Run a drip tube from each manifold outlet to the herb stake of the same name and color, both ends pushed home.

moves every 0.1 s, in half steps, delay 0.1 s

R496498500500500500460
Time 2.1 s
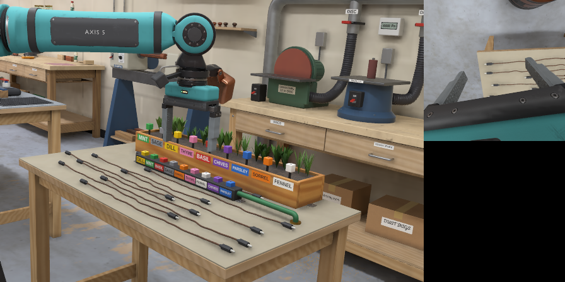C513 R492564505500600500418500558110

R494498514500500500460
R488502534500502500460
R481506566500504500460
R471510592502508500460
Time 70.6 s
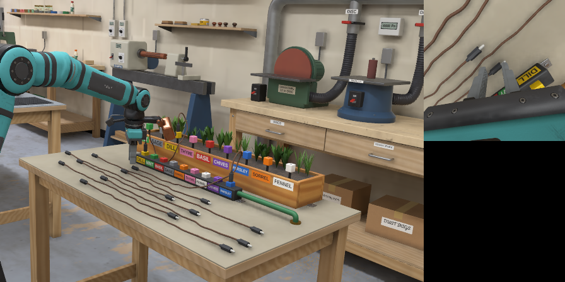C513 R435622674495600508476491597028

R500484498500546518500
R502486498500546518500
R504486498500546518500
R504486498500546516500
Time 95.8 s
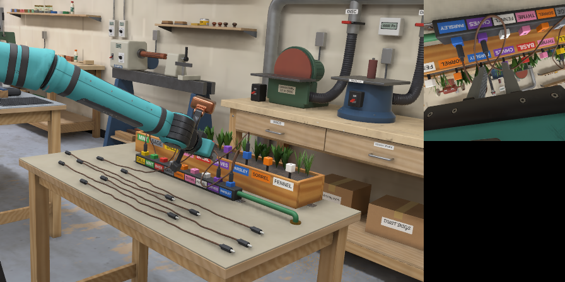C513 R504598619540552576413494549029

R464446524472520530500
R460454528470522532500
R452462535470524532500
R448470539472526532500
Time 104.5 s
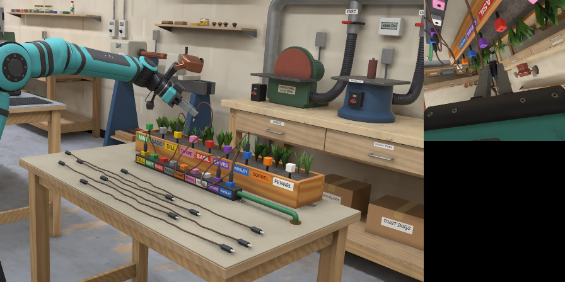C513 R494574666583556508496493600013

R610554461492484464500
R598568477494488474500
R588570491496492484500
R572554501
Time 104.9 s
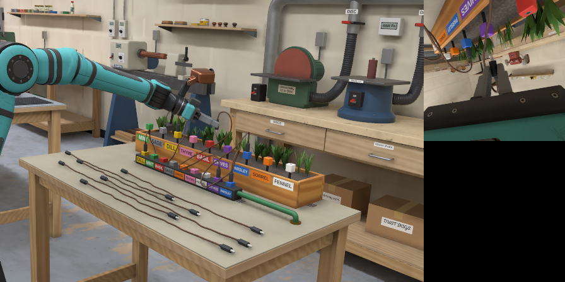C513 R512582660591539513487499599013

R556536503
R532518504
hold
hold
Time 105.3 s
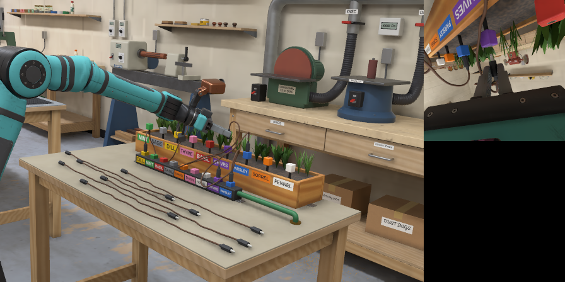C513 R521589661592538513486500599013

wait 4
R498498500
hold
hold
R496504500
R496510500
R496514500
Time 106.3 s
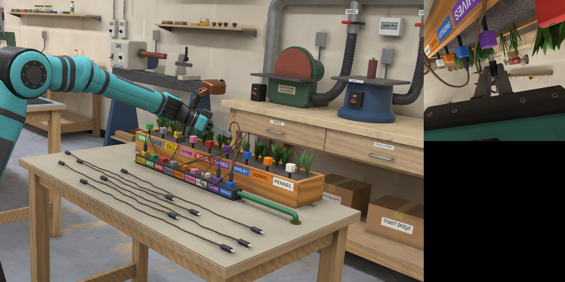C513 R521589661592538513486500599013

R498516500
R498516500
R498518498
R498520498
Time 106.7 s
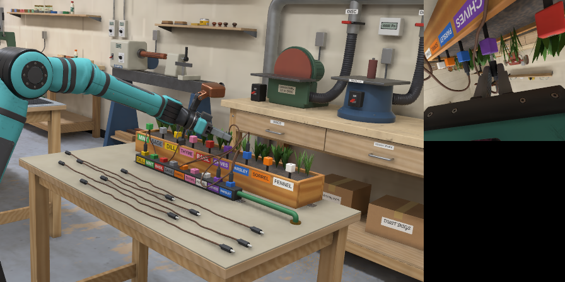C513 R521592661592538513486500599013

R498522500
R498526500
R498526500
R498526500
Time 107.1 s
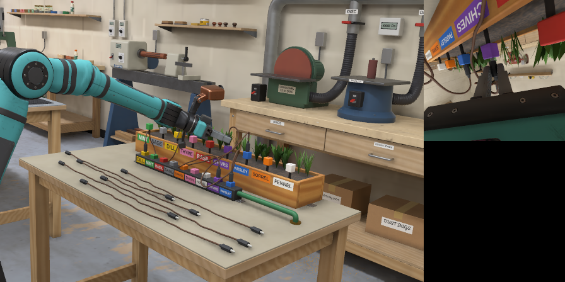C513 R521594661592536513486500599013

hold
R498510500
R498502500
R498498500
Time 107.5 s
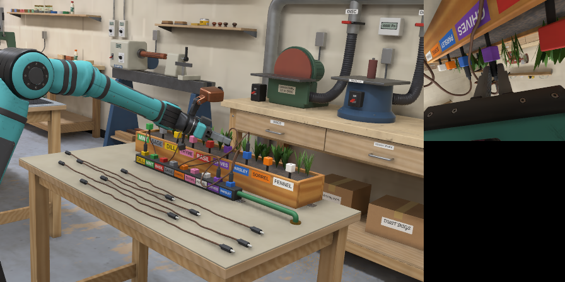C513 R521595661592536513486500599013

R498496500
hold
hold
R498496498500500500500
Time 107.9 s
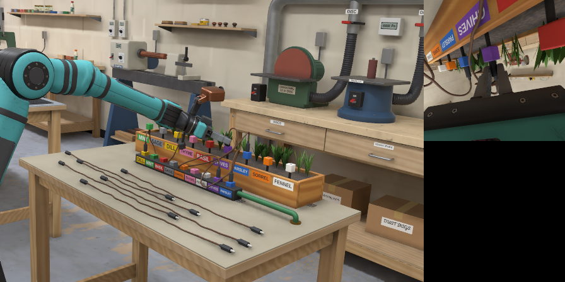C513 R521595661592538513486500599013

hold
hold
hold
R498496498500500500511
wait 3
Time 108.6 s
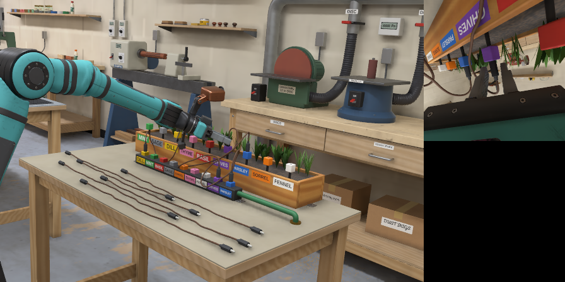C513 R521595661592538513486500599024

R496496498
R482490498
R462482494
R438462493502502506500
R422446491504504512500
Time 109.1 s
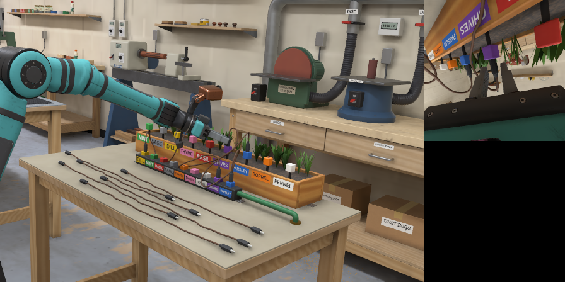C513 R518594661592538513486500599024

R422430491508510522500
R434420493510516530505
R440422497512518536500
R438428501514520540500
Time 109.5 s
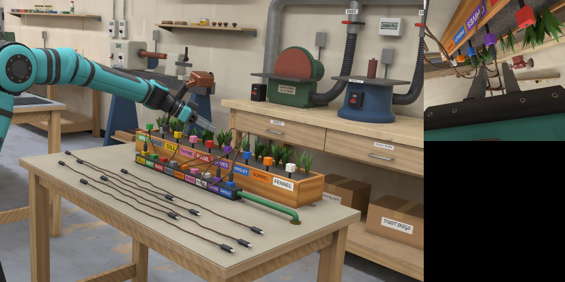C513 R506583659587548509493495600029

R428448501515520542500
R418468501515520542500
R412490501515520542500
R410502501514520540500
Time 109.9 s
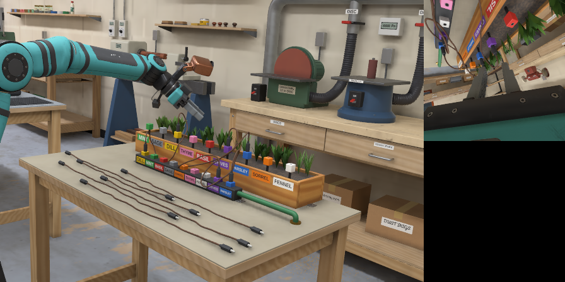C513 R494575660574567505506486599029

R410510501515520542500
R410516501515520542500
R410516501515520542500
R410518501512520540500
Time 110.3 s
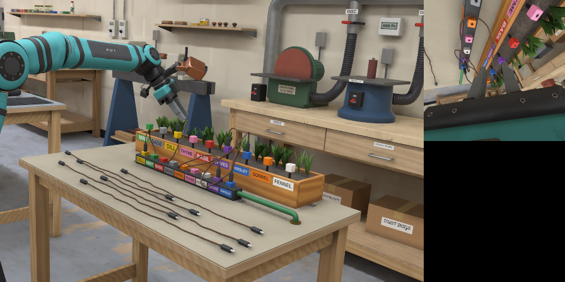C513 R480577660557582504521481596029

R410520501512520540500
R410522501513520542500
R412524499515522542500
R412524499515522542500
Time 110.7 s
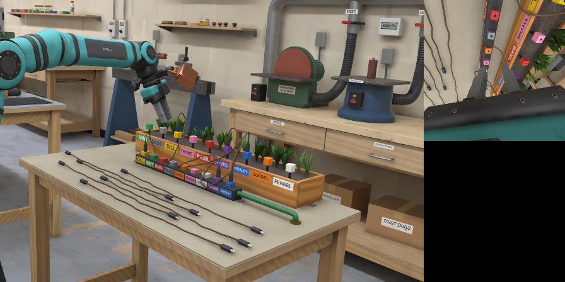C513 R465580661538592505537480591029

R414528499515522542500
R416530501515520542500
R418534499515520542500
R420540499515520542500
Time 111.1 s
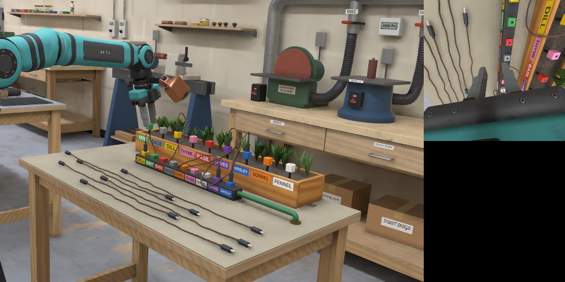C513 R450585661516598510552483584029

R426548499515520542500
R434558499515520542500
R446570499515520542500
R460580498514520540500
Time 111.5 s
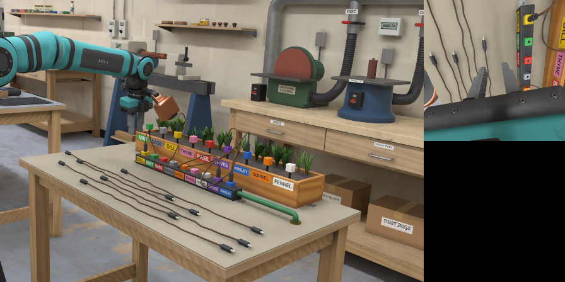C513 R438594661494598517564490576029

R472592498512518534500
R480602498508514528500
R486596498506510518500
R492584498
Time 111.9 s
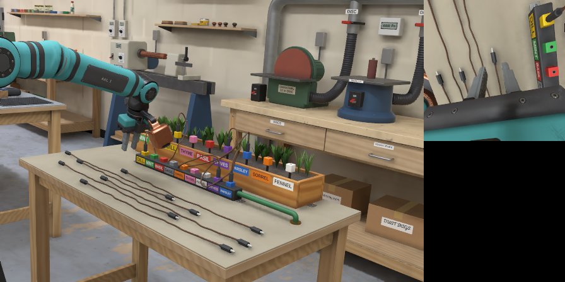C513 R433610662478594525572499569029

R496554498
R498528498
hold
hold
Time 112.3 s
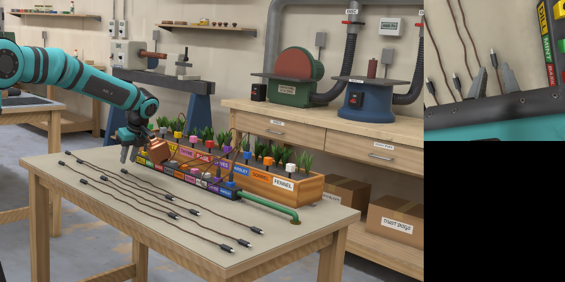C513 R433619662476593527574500568029

hold
R492514504
R486530512
R484546514
R488548512
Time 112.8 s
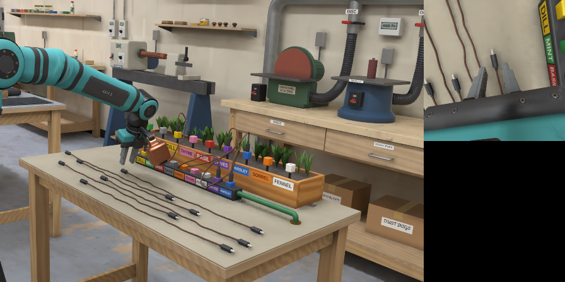C513 R432621662476593526574500568029

R492540506
R496530502
hold
hold
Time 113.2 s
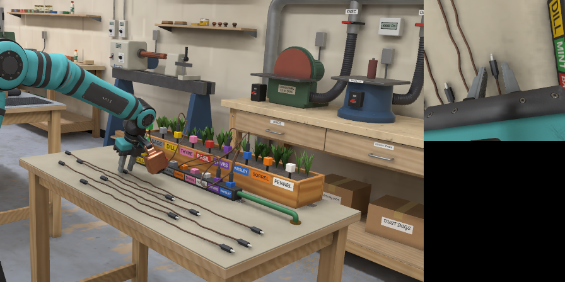C513 R430628664476593526574500568029

R500500498
R500498498500500500471
hold
hold
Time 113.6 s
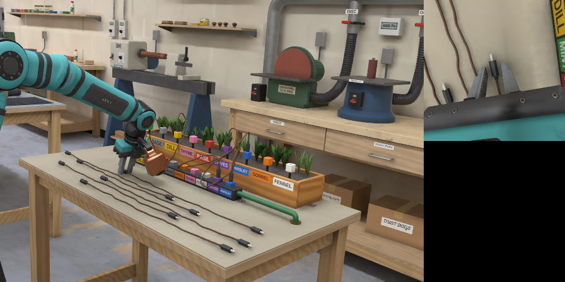C513 R430629664476593526574500568016

hold
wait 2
R498478498
R500456500500498498500
R502432500496494490500
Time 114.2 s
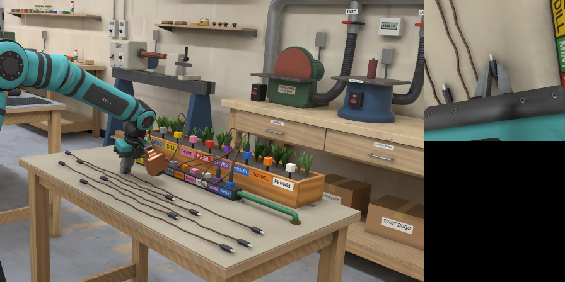C513 R431629664476593526574500568013

R504424500492488480500
R506430502490484468500
R506438502488480462500
R506444504485480458500
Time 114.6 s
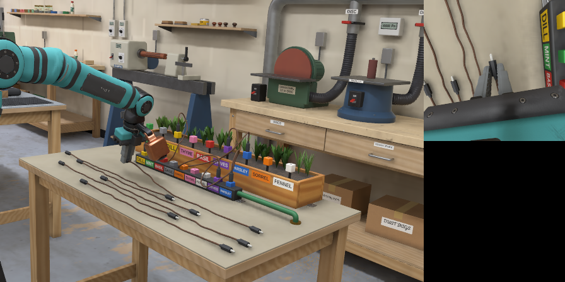C513 R431618664483596522570496572013

R508446504485480458500
R510448504485480456500
R512450504485478456500
R512450504485478456500
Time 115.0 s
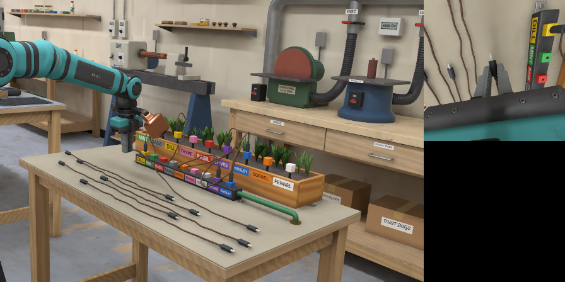C513 R433610665504599513559487580013

R514450506485478458500
R516452506485478458500
R520452508485478456500
R524456510485478456500
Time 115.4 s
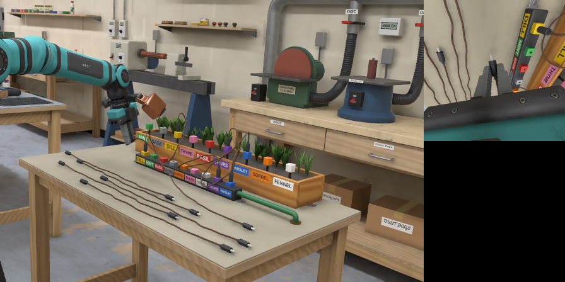C513 R435602666527596506544482588013

R528460512485480456500
R534468514485480456500
R540476516485478456500
R542486517485478456500
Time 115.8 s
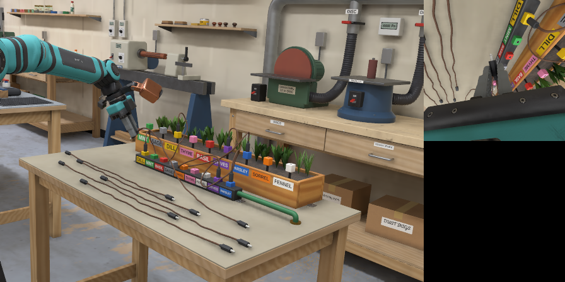C513 R439595668550587503528481594013

R544494519485478458500
R544502519485478458500
R542508517485478456500
R538520514485478456500
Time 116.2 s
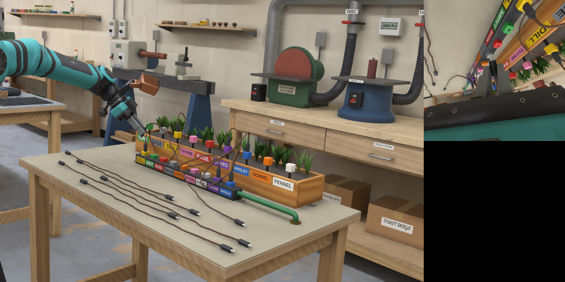C513 R447594672569573503511484598013

R532528512487478456500
R528536508487478458500
R530538508487478458500
R542540507488482464500
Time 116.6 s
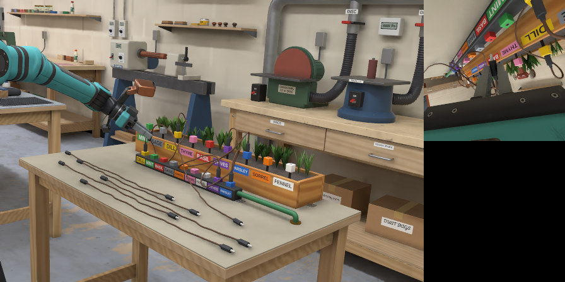C513 R452598674584554508496492600013

R556540507490486472500
R558534507494492484500
R552524503498496492500
R532512502
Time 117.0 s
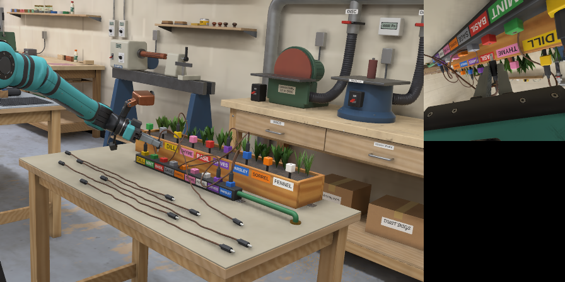C513 R460605676591539513486500599013

hold
R506498498
hold
hold
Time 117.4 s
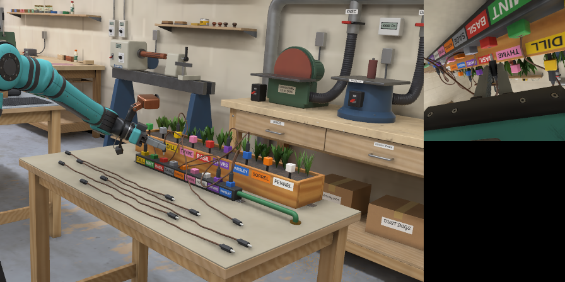C513 R465607676592538513486500599013

hold
hold
hold
R500496496
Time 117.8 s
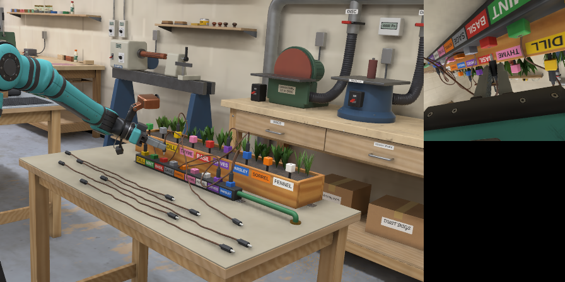C513 R465607676592538513486500599013

hold
hold
hold
hold
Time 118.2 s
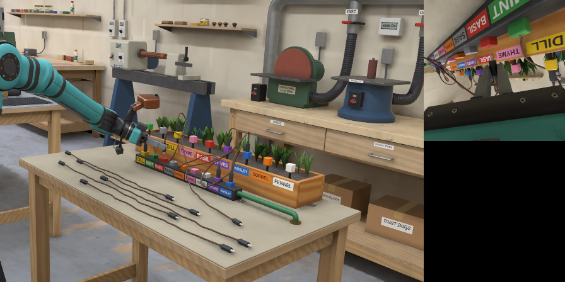C513 R465607676592538513486500599013

hold
hold
hold
hold
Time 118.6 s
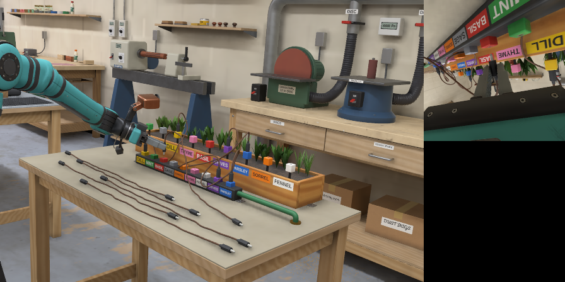C513 R465607676592538513486500599013

hold
hold
R502502498
R502508500
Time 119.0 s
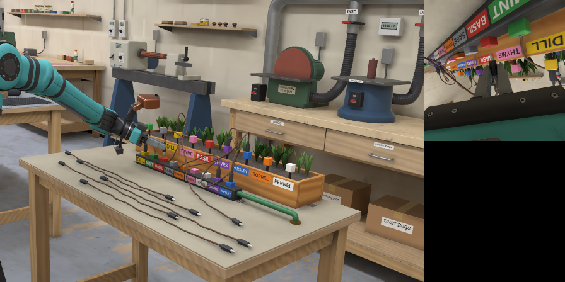C513 R465607676592538513486500599013

R502514500500500498500
R500516500
R500518498
R500518498
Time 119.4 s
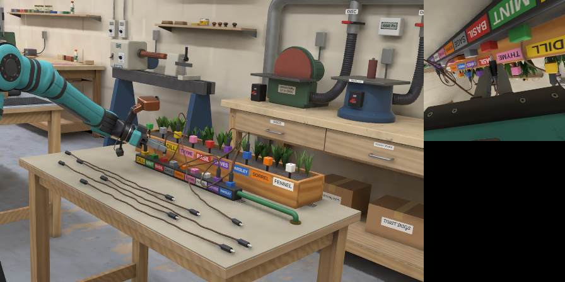C513 R465609676592538513486500599013

R500520498
R502522498
R502524498
R502526498
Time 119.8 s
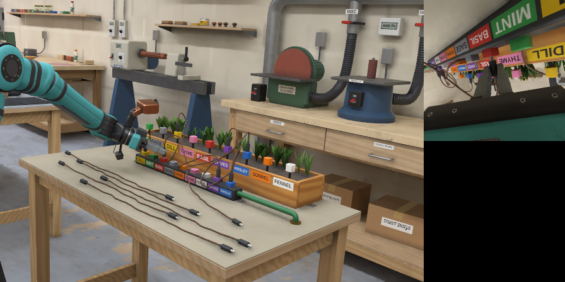C513 R465612676592537513486500599013

hold
hold
R502508498
R502500498
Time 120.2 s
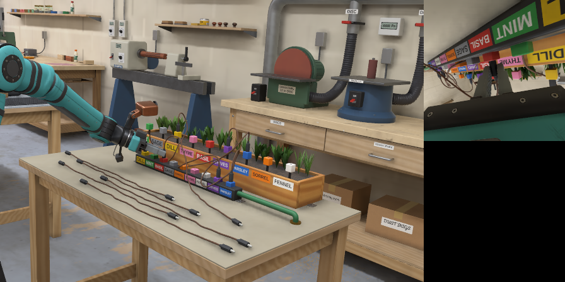C513 R464613676593535513486500599013

R502496498
R502492498
hold
hold
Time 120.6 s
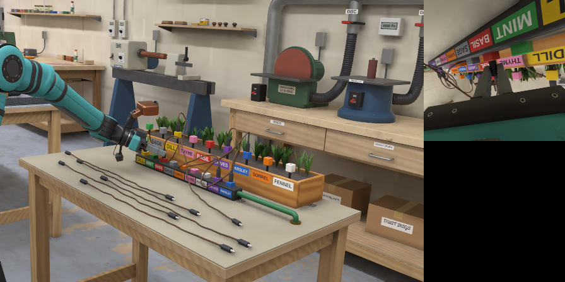C513 R465613676592537513486500599013

hold
R500496496
hold
hold
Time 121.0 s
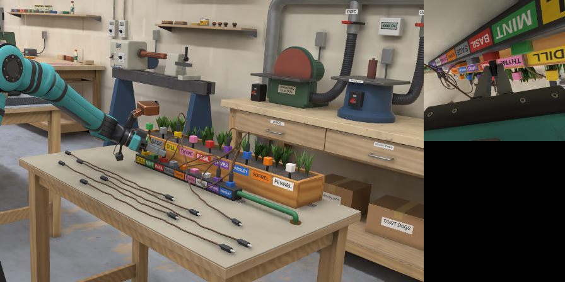C513 R465613676592538513486500599013

hold
hold
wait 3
R500496498500500500511
hold
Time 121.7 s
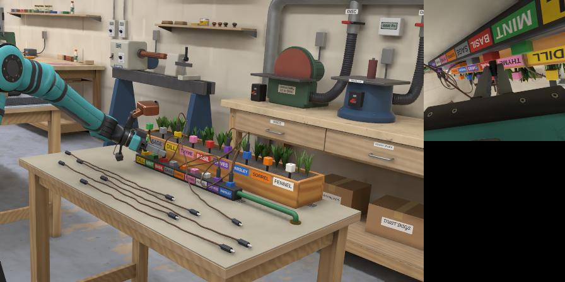C513 R465613676592537513486500599013

R500498498
hold
R496496498
R478486494
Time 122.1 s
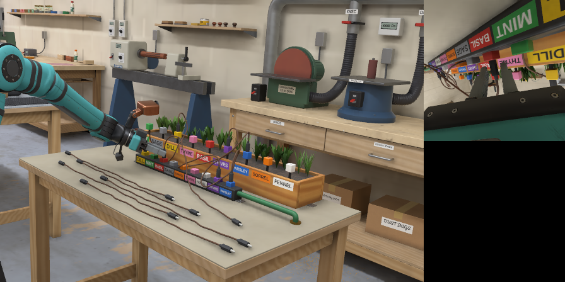C513 R465613676592537513486500599024

R460470488500500502500
R444444481496496502500
R444422473490490504500
R462404466482482508500
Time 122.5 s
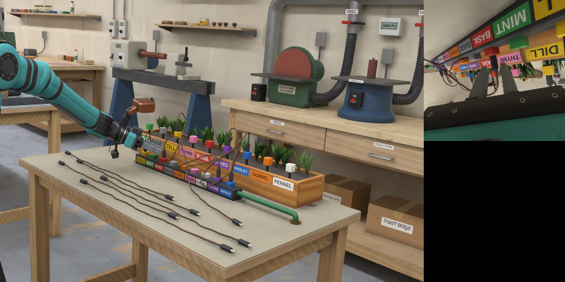C513 R460610675591538513485501599024

R490400460474476512505
R515410454468470514500
R531426446466468514500
R539442438466468514500
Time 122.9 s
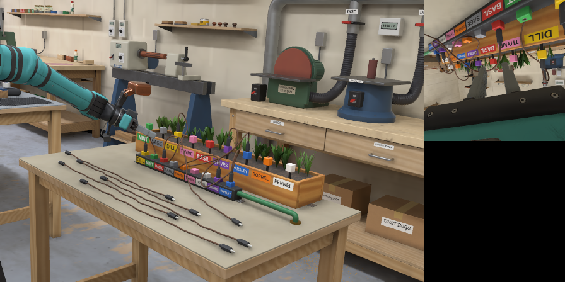C513 R456594669587545519473512596029

R545454431468468514500
R549466427468468516500
R551474423468468516500
R553480421466468514500
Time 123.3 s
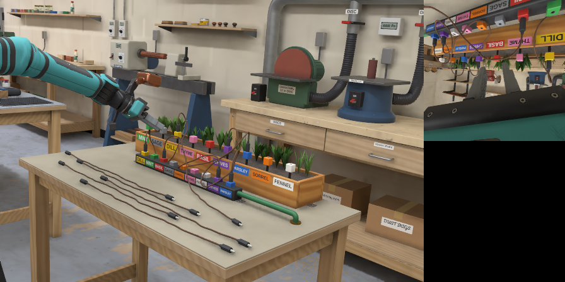C513 R463587659579557524455527585029

R553486421466466514500
R551490421466466514500
R551494421466468514500
R551496421466468514500
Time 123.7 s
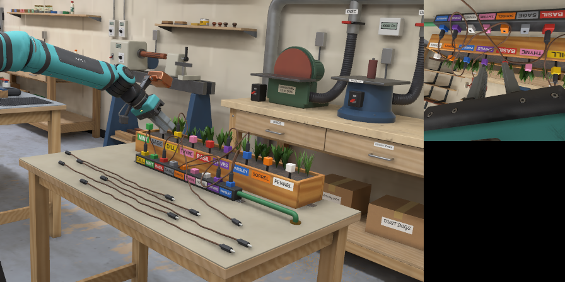C513 R472584646569568526437537569029

R553496423466468514500
R553496423466468514500
R551498421466468514500
R551498421466468514500
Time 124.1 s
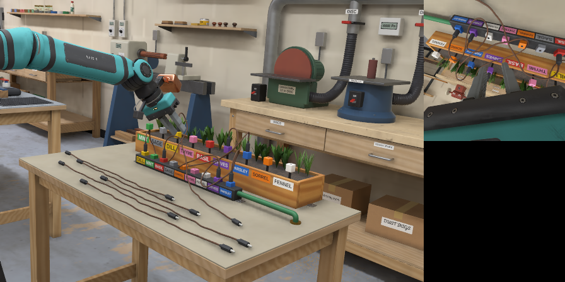C513 R480584634558578523423543548029

R551498421466468516500
R551498421466468516500
R551496421466468514500
R551496421466468514500
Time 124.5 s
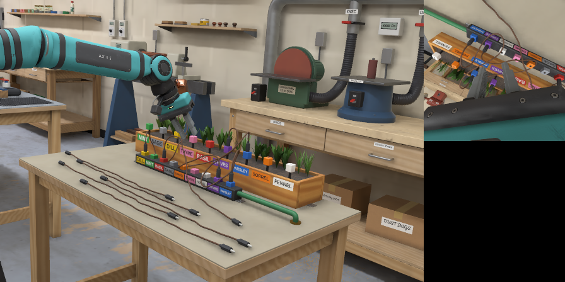C513 R489584621547587517413542524029

R551496421466468514500
R553498423464468514500
R551498423464468514500
R551496421466468514500
